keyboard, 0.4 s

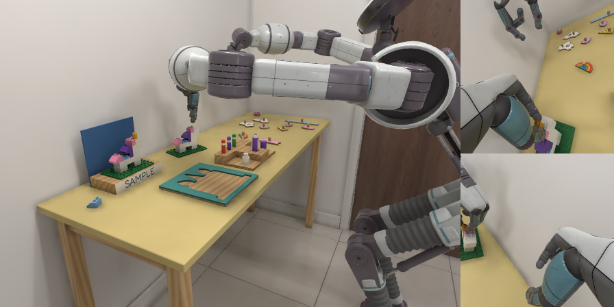R -63 207 1549, 0 100 0, -100 0 9, 26, tips 22 26 153, 22 90 155, 9 54 93. L -164 309 1316, -1 100 0, 2 0 -100, 3, tips 21 -40 153, 24 -71 155, 9 -56 78. Base. Camera 461, 0 34 94, 100 1 0

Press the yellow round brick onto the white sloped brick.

L> d1 f7 w7 e2 x3
